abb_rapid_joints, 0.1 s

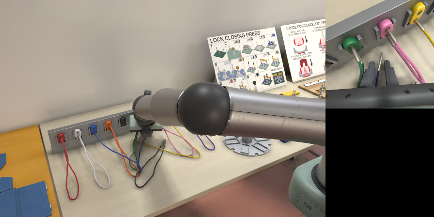R joints 14 75 -62 94 58 27 27, 319 -563 16, -24 -54 -81, -91 41 0, 18. Torso joints 529. Camera 663 232 606, -40 -77 -49, -89 46 0
MoveAbsJ [13.7,75.2,-61.7,94.0,57.7,27.5,27.2], vmax, fine, tool0;
g_MoveTo 18.3;
Set_torso [528.6];

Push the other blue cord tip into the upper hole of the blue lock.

MoveAbsJ [13.7,75.3,-61.7,93.9,57.7,27.6,27.4], vmax, fine, tool0;
g_MoveTo 4.8;
